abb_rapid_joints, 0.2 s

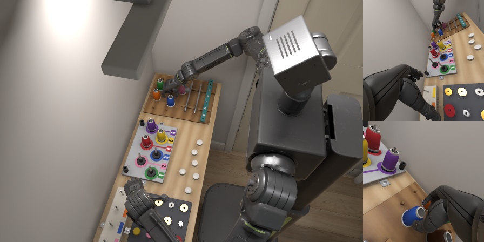R joints 24 66 -57 92 44 -29 30, 482 -366 70, 0 0 -100, 99 17 0, 27, tips 12 12 105, 12 67 106, 5 36 62, -9 34 55, -18 33 50. L joints 18 47 -26 115 63 -69 -19, 452 188 196, 0 0 -100, -57 82 0, 81, tips 13 10 103, 18 -89 104, 3 -89 105, -11 -90 102, -24 -88 86. Torso joints 819. Base. Camera 236 504 1201, 12 -54 -83, -98 -21 0
T_ROB_R: MoveAbsJ [24.4,65.6,-56.7,92.2,44.1,-28.6,29.8], vmax, fine, tool0;
T_ROB_R: g_MoveTo 26.6;
T_ROB_R: Set_thumb [12.5,12.3,104.6];
T_ROB_R: Set_index [12.2,66.8,105.5];
T_ROB_R: Set_middle [5.4,36.2,62.4];
T_ROB_R: Set_ring [-8.5,34.1,55.4];
T_ROB_R: Set_little [-17.6,33.1,49.8];
T_ROB_L: MoveAbsJ [17.5,47.1,-25.6,115.1,63.4,-69.3,-19.1], vmax, fine, tool0;
T_ROB_L: g_MoveTo 80.6;
T_ROB_L: Set_thumb [12.6,10.3,103.3];
T_ROB_L: Set_index [17.7,-89.0,104.3];
T_ROB_L: Set_middle [3.3,-89.5,105.3];
T_ROB_L: Set_ring [-10.6,-90.1,102.1];
T_ROB_L: Set_little [-23.7,-87.9,85.8];
Set_torso [819.0];
Set_base [0.0,0.0,0.0];

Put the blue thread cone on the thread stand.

T_ROB_R: MoveAbsJ [24.0,64.4,-57.0,90.4,43.6,-27.6,29.5], vmax, fine, tool0;
T_ROB_R: g_MoveTo 21.2;
T_ROB_R: Set_thumb [12.5,16.2,104.6];
T_ROB_R: Set_index [12.2,61.3,105.5];
T_ROB_R: Set_middle [5.4,36.2,61.8];
T_ROB_R: Set_ring [-8.7,34.2,54.6];
T_ROB_R: Set_little [-18.0,33.1,49.2];
